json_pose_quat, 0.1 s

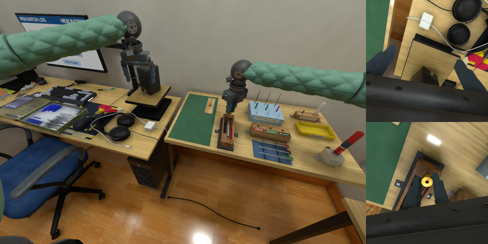R 752 -158 83, 0 0 -100, 53 -85 0, 21. L 733 286 236, 0 0 -100, 0 100 0, 110. Camera 146 12 523, 74 9 -67, 13 -99 0
{"right": {"position": [0.752, -0.158, 0.083], "rotation": [0.000, -0.962, -0.273, -0.002], "gripper": 0.021}, "left": {"position": [0.733, 0.286, 0.236], "rotation": [0.001, 0.000, -1.000, 0.000], "gripper": 0.110}}

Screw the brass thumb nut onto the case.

{"right": {"position": [0.752, -0.159, 0.081], "gripper": 0.000}, "left": {"rotation": [0.001, 0.001, -1.000, -0.001]}}
